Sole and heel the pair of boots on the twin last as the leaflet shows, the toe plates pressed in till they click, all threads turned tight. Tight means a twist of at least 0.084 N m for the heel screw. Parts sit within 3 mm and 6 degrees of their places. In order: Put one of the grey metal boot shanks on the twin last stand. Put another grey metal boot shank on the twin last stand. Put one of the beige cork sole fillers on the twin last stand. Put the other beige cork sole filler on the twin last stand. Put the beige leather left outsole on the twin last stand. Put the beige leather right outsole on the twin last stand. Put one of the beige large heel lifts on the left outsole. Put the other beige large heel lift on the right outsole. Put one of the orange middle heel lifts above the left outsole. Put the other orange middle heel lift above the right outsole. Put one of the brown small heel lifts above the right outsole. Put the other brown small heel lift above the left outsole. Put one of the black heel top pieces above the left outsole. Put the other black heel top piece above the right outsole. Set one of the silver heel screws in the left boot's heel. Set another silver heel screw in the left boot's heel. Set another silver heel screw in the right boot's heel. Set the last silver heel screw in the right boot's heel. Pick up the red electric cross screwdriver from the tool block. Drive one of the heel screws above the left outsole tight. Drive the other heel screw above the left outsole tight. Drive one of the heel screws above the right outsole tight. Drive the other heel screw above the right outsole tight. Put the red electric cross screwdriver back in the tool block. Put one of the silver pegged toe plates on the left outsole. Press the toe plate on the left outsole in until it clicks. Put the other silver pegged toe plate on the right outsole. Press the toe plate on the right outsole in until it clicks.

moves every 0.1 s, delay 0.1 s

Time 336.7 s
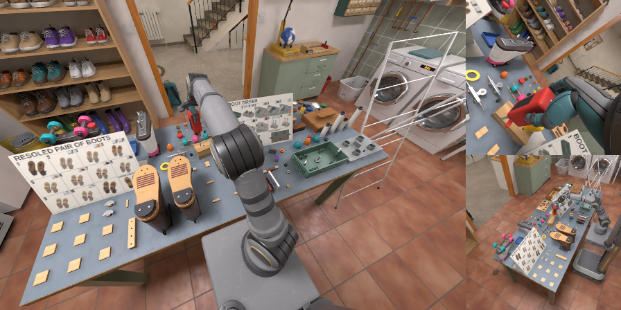C550 R457608397505600504445499583036t519514604i517563605m503563605e500559302 E478550

R500525541501506501500
R500521526
R500516513
R500509504
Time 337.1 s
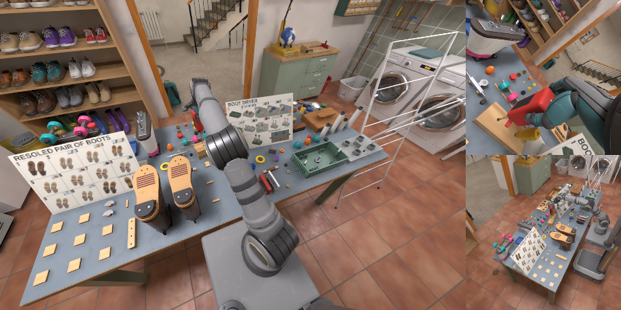C550 R457616408505600504449499586036t519514604i517563605m503563605e497568311 E478550

Rt501528492m500490497
hold
hold
hold
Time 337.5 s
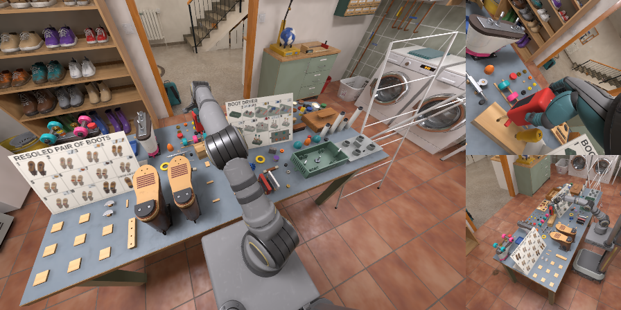C550 R457618408505600505449498586036t521515604i517563605m502563605e497568311 E478550

hold
R501497500
R501496499
hold
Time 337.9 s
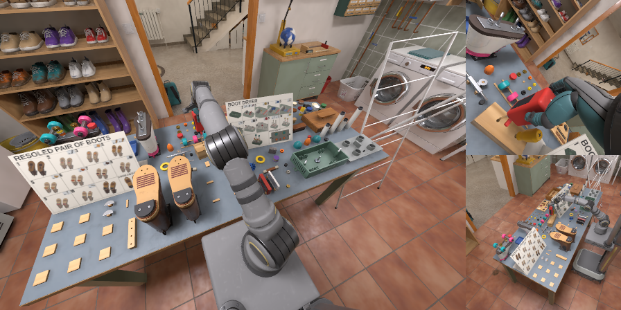C550 R457617408505600505449498586036t521515604i517563605m502563605e497568311 E478550

Rt498527492
hold
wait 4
R501500500
R501502500500498499500t497527492m501490498
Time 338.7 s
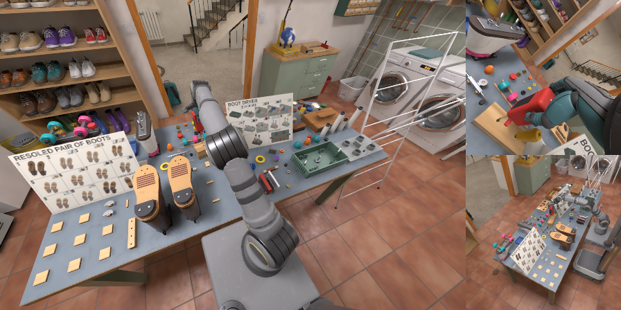C550 R457617408505600505449498586036t521515604i517563605m502563605e497568311 E478550

R501504500500497499500
R501505501501496499500
R501505501501496500500
R501505501
